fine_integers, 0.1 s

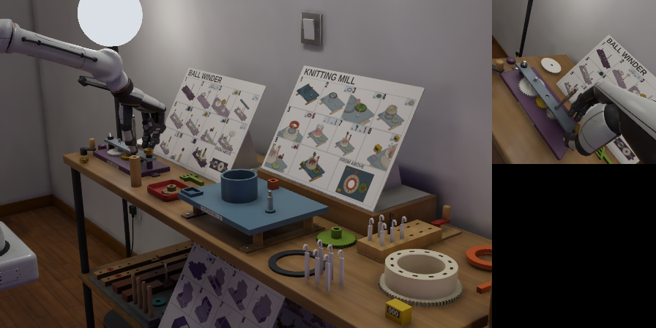R 582 89 82, 0 -1 -100, 94 35 0, 37, tips 21 37 177, 34 95 178, 9 95 178, -14 57 94, -31 56 84. Base. Camera -296 -1737 638, 54 79 -30, 82 -57 -2
58250,8872,8224,17921,25773,-118,3664,2098,3717,17696,3352,9513,17805,877,9509,17802,-1380,5742,9393,-3064,5586,8419,0,0,0

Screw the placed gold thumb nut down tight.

57172,6041,8275,17949,25801,-60,3550,2198,3817,17696,3345,9549,17803,882,9535,17794,-1386,5767,9376,-3013,5597,8342,7,26,9
